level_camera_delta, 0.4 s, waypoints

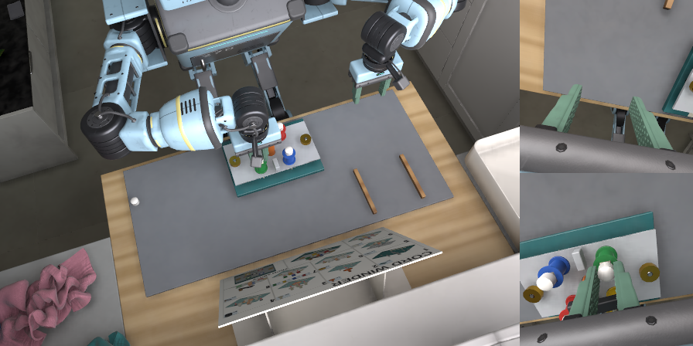R -77 960 536, 1 100 0, -95 1 -30, 19. L 203 918 681, 0 100 0, -96 0 -29, 60. Base. Camera 1062, -7 89 46, 100 8 0

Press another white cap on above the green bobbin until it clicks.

R500503500500500500481 L500500500500500500500
